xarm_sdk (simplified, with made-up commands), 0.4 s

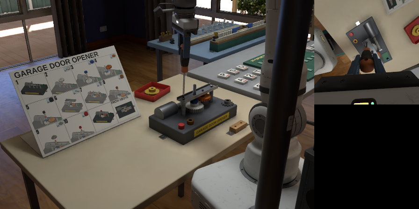R 457 37 293, 1 0 -100, 98 -18 1, 31. Base. Camera -491 636 645, 80 -41 -44, -47 -88 -3
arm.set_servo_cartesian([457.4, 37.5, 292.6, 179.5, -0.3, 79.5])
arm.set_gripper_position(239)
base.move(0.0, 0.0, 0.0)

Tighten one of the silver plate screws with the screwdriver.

arm.set_servo_cartesian([457.8, 36.9, 296.5, 179.5, -0.1, 88.2])
arm.set_gripper_position(167)
